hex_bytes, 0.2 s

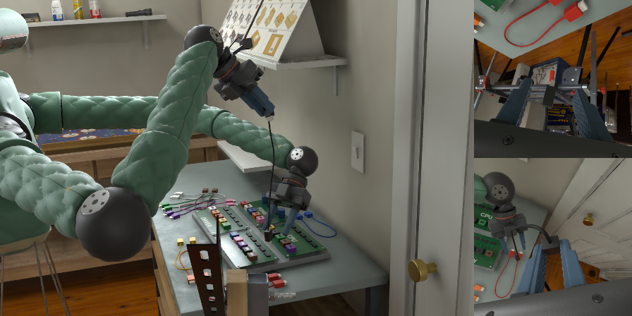R 53 244 1249, 63 75 19, 65 -38 -65, 19. L 74 585 1329, -42 70 -57, 81 0 -59, 51. Base. Camera 745, -1 28 96, 100 5 0

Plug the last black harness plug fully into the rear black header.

800800800800800800FF87ED7F28207AB8387DE894800800800
